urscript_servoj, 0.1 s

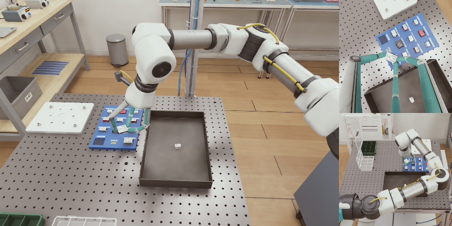R joints 115 69 -96 100 -99 85 -3, 608 -385 977, 37 -12 -92, -79 -56 -24, 25, tips 0 -39 200, 8 5 200, -8 5 200. Torso joints 265. Base. Camera 452 94 1482, 3 -74 -67, -100 -4 1
servoj([2.0143, 1.2119, -1.6839, 1.7408, -1.7243, 1.4801, -0.0535])
rq_move(218)
set_thumb([0.000, -0.039, 0.200])
set_index([0.008, 0.005, 0.200])
set_middle([-0.008, 0.005, 0.200])
set_torso([0.265])
set_base([0.000, 0.000, 0.0000])

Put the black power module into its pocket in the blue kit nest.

servoj([2.0025, 1.0694, -1.7140, 1.5110, -1.6596, 1.4754, 0.1578])
rq_move(239)
set_thumb([0.000, -0.035, 0.199])
set_index([0.007, 0.002, 0.199])
set_middle([-0.008, 0.002, 0.199])
set_torso([0.262])
set_base([0.000, 0.000, 0.0001])
